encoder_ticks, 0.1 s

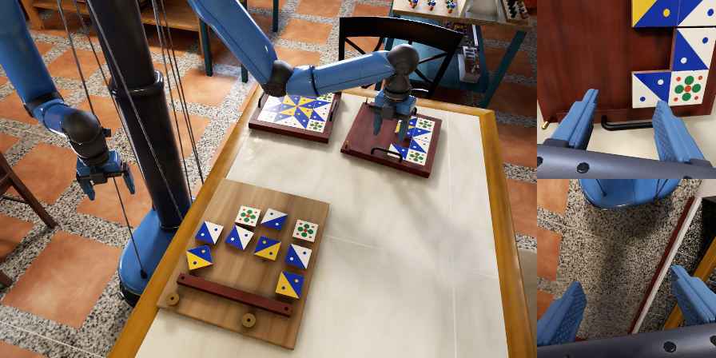R joints -32 -10 125 0 -115 32, 312 -69 1022, 0 0 -100, 0 100 0, 94. L joints 64 32 83 1 -109 -112, 325 707 1099, 6 8 -99, 74 66 10, 61. Torso joints 845. Base. Camera 1034 204 1793, -65 14 -74, 21 98 1
1678,1930,3474,2047,740,2417,94,2775,2412,2990,2059,807,777,61,845,0,0,2048

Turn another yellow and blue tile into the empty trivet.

1679,1929,3474,2048,741,2417,94,2714,2372,3063,2053,766,739,61,845,0,0,2048
